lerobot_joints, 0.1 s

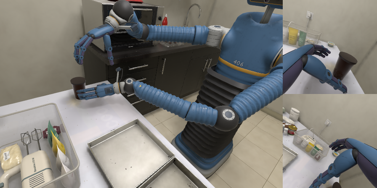R joints 90 44 -64 92 -125 69 -133, 920 -241 310, 24 15 -96, 97 2 24, 116, tips 15 -27 139, 23 111 142, 6 111 142, -11 112 137. L joints 70 -5 -74 65 -7 -40 137, 914 -400 82, 39 -83 -39, -92 -36 -16, 116, tips 15 27 139, 23 -111 142, 6 -111 142, -10 -112 137. Torso joints 269. Camera 1140 317 570, -53 -63 -57, -80 59 10
{"right_j1.pos": 89.9, "right_j2.pos": 43.7, "right_j3.pos": -64.3, "right_j4.pos": 92.0, "right_j5.pos": -125.0, "right_j6.pos": 68.9, "right_j7.pos": -133.0, "right_grip.pos": 100, "right_thumb_x.pos": 15.0, "right_thumb_y.pos": -27.0, "right_thumb_z.pos": 138.7, "right_index_x.pos": 23.0, "right_index_y.pos": 110.7, "right_index_z.pos": 142.2, "right_middle_x.pos": 6.0, "right_middle_y.pos": 111.0, "right_middle_z.pos": 142.1, "right_ring_x.pos": -10.5, "right_ring_y.pos": 111.5, "right_ring_z.pos": 137.5, "left_j1.pos": 69.9, "left_j2.pos": -4.6, "left_j3.pos": -73.9, "left_j4.pos": 64.7, "left_j5.pos": -7.4, "left_j6.pos": -40.0, "left_j7.pos": 137.0, "left_grip.pos": 100, "left_thumb_x.pos": 15.2, "left_thumb_y.pos": 26.9, "left_thumb_z.pos": 138.8, "left_index_x.pos": 23.0, "left_index_y.pos": -110.9, "left_index_z.pos": 142.2, "left_middle_x.pos": 6.0, "left_middle_y.pos": -110.9, "left_middle_z.pos": 142.1, "left_ring_x.pos": -10.5, "left_ring_y.pos": -111.6, "left_ring_z.pos": 137.4, "t1.pos": 268.5}

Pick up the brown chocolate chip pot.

{"right_j1.pos": 89.9, "right_j2.pos": 43.7, "right_j3.pos": -64.4, "right_j4.pos": 92.0, "right_j5.pos": -125.0, "right_j6.pos": 69.0, "right_j7.pos": -133.0, "right_grip.pos": 100, "right_thumb_x.pos": 15.0, "right_thumb_y.pos": -27.0, "right_thumb_z.pos": 138.7, "right_index_x.pos": 23.1, "right_index_y.pos": 110.7, "right_index_z.pos": 142.2, "right_middle_x.pos": 6.1, "right_middle_y.pos": 110.9, "right_middle_z.pos": 142.1, "right_ring_x.pos": -10.6, "right_ring_y.pos": 111.5, "right_ring_z.pos": 137.5, "left_j1.pos": 70.6, "left_j2.pos": -5.7, "left_j3.pos": -75.7, "left_j4.pos": 62.4, "left_j5.pos": -10.0, "left_j6.pos": -39.4, "left_j7.pos": 142.0, "left_grip.pos": 100, "left_thumb_x.pos": 15.2, "left_thumb_y.pos": 26.8, "left_thumb_z.pos": 138.8, "left_index_x.pos": 23.0, "left_index_y.pos": -110.9, "left_index_z.pos": 142.2, "left_middle_x.pos": 6.0, "left_middle_y.pos": -110.9, "left_middle_z.pos": 142.1, "left_ring_x.pos": -10.5, "left_ring_y.pos": -111.6, "left_ring_z.pos": 137.4, "t1.pos": 268.2}
